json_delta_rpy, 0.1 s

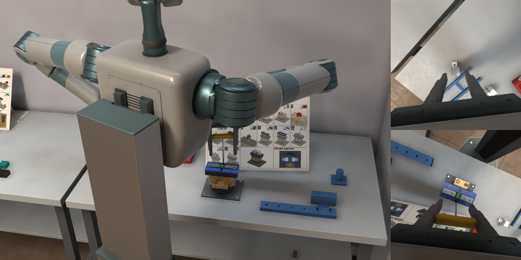R 401 21 1015, 0 0 -100, -59 81 0, 79. L 230 437 914, 0 0 -100, 98 -21 0, 52. Base. Camera -837 -801 2019, 68 52 -52, 59 -81 -4

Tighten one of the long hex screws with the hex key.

{"right": {"grip": 0.54}}
